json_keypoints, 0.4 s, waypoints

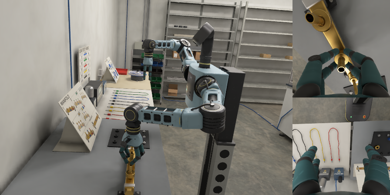R 363 -305 300, 0 0 -100, 0 100 0, 112, tips 19 -66 131, 19 66 131, -19 66 131, -19 -66 131. L 421 404 78, 0 0 -100, 91 -41 1, 9, tips 19 12 130, 19 -12 130, -19 -15 130, -19 15 130. Base. Camera 396 1271 639, -2 -95 -30, -100 0 7
{"right": {"points": [363.3, -304.6, 420.0, 363.0, -370.5, 300.0, 363.2, -238.8, 300.0], "thumb": [18.6, -65.9, 131.2], "index": [18.6, 65.7, 131.2], "middle": [-18.6, 65.7, 131.2], "ring": [-18.6, -65.7, 131.2]}, "left": {"points": [420.6, 404.3, 198.4, 434.2, 398.0, 78.5, 408.1, 409.8, 78.4], "thumb": [19.3, 12.4, 129.9], "index": [18.6, -12.4, 130.2], "middle": [-18.6, -14.6, 130.3], "ring": [-18.6, 15.4, 130.4]}, "base": [0.0, 0.0, 0.000]}

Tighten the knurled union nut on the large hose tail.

{"right": {"points": [363.3, -305.1, 419.9, 362.9, -370.9, 299.9, 363.2, -239.2, 299.9]}, "left": {"points": [421.1, 403.0, 198.5, 422.2, 392.4, 78.6, 420.5, 412.9, 78.5], "thumb": [18.4, 3.4, 126.4], "index": [18.6, 4.8, 122.4], "middle": [-18.6, 2.8, 122.6], "ring": [-18.6, -0.7, 123.9]}, "base": [-0.1, -0.1, 0.000]}
